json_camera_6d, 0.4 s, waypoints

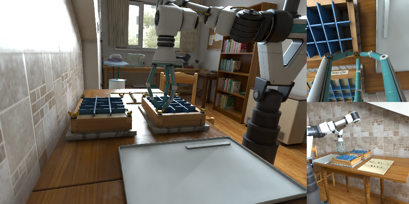R 32 8 652, -5 97 25, -35 22 -91, 21, tips 0 -24 202, 14 8 200, -9 7 198. Base. Camera 288, 5 -96 -26
{"arm": {"position": [0.032, 0.008, 0.652], "rotation": [0.936, 0.133, -0.326, -0.349, 0.222, -0.911], "gripper": 0.021, "thumb": [0.000, -0.024, 0.202], "index": [0.014, 0.008, 0.200], "middle": [-0.009, 0.007, 0.198]}, "base": [0.000, 0.000, 0.000]}

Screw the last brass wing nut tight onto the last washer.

{"arm": {"position": [0.032, 0.006, 0.651], "rotation": [0.937, 0.132, -0.323, -0.346, 0.224, -0.911], "gripper": 0.018, "thumb": [0.000, -0.016, 0.200], "index": [0.014, 0.007, 0.200], "middle": [-0.013, 0.008, 0.199]}, "base": [0.000, 0.000, 0.000]}
